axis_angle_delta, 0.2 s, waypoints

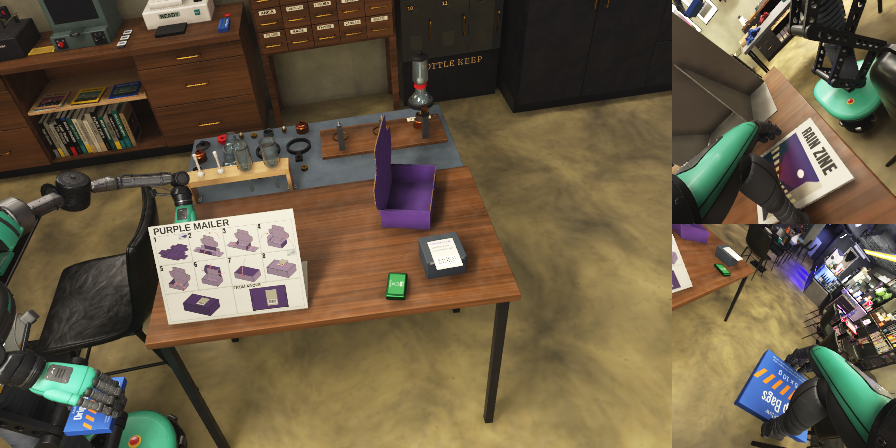R 434 -243 1151, 2 -5 -100, 100 -1 2, 85, tips 15 -4 124, 21 96 125, 4 96 125, -12 96 121, -28 106 100. L 386 543 816, 4 -2 -100, 0 100 -2, 96, tips 15 19 119, 21 -113 120, 4 -114 121, -12 -115 117, -28 -112 97. Base. Camera 998 -813 2069, -6 74 -67, 99 -3 -12

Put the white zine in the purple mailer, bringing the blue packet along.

right position: 0.0 0.0 0.0; gripper: 7.0; thumb: 0.0 1.2 0.1; index: -0.1 -0.8 0.1; middle: 0.0 -0.3 0.0; ring: 0.1 -0.2 0.0
left position: 0.0 0.0 -0.5; thumb: 0.0 0.2 0.0; index: 0.0 -0.1 0.0; middle: 0.0 0.0 0.0; ring: 0.0 0.0 0.0; little: 0.0 0.0 0.0
base: 0.0 0.0 0.0
